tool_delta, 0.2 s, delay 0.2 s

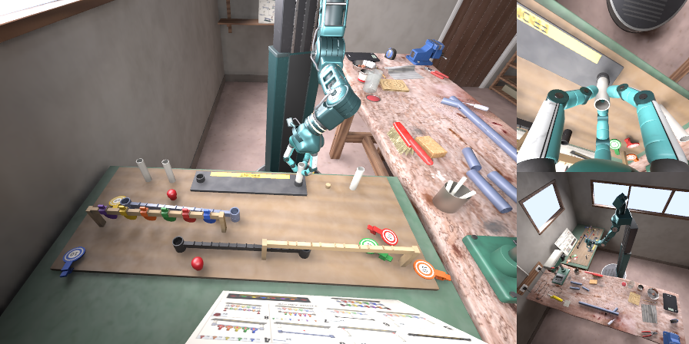R 140 515 534, -1 100 0, 100 1 -5, 15, tips 0 -17 151, 14 8 151, -13 8 151. Base. Camera 612, 0 71 71, 100 -1 0

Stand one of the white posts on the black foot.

R501500496500500500504t500497500i501501500m499501500 B500500500
